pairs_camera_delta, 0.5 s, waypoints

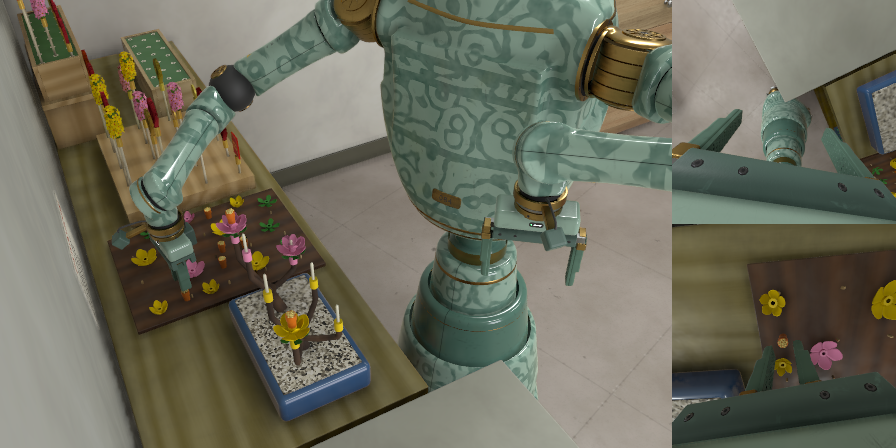R -303 108 1299, 6 78 63, -56 -49 67, 26. L 284 69 982, 6 78 63, -97 -11 22, 110. Base. Camera 949, -6 -77 -63

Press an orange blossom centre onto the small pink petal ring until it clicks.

R: position x=+1 y=+0 z=-1 rotation rx=-0.2 ry=-0.1 rz=+0.1 | L: position x=+0 y=+0 z=+0 | base forward=+0 left=+0 turn_left=+0.0
